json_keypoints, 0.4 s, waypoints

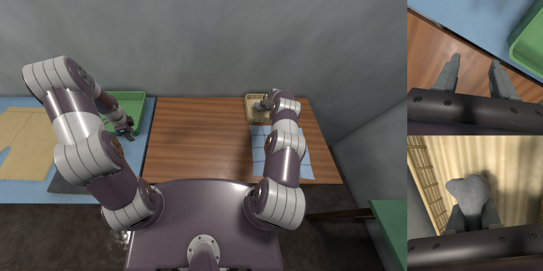R 676 -394 841, 42 -13 -90, -91 -3 -42, 22. L 402 360 964, 0 0 -100, 94 34 0, 48. Base. Head 0 60. Camera 10 0 1641, 49 0 -87, 0 -100 0
{"right": {"points": [626.1, -378.9, 949.2, 695.4, -393.6, 850.0, 657.2, -395.0, 832.5]}, "left": {"points": [401.7, 360.1, 1083.7, 433.7, 371.8, 963.7, 369.6, 348.5, 963.7]}, "base": [0.0, 0.0, 0.000], "head": [0.000, 1.051]}

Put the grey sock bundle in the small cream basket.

{"right": {"points": [627.4, -378.5, 959.4, 717.5, -392.4, 869.7, 637.5, -395.3, 833.1]}, "left": {"points": [401.8, 360.1, 1083.7, 433.8, 371.7, 963.7, 369.6, 348.5, 963.8]}, "base": [0.1, 0.0, 0.000], "head": [-0.001, 1.049]}
